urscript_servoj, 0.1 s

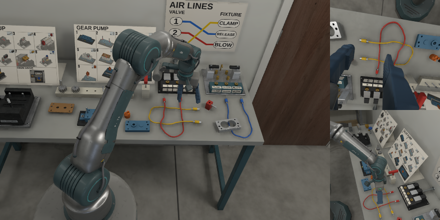R joints 18 36 90 1 54 -27, 597 -185 1006, -1 2 -100, -15 99 2, 68. Torso joints 214. Camera -329 -312 1928, 66 14 -73, 27 -96 6
servoj([0.3205, 0.6290, 1.5736, 0.0159, 0.9505, -0.4783])
rq_move(63)
set_torso([0.214])

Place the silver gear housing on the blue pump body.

servoj([0.3886, 0.7061, 1.4345, 0.0054, 1.0080, -0.2520])
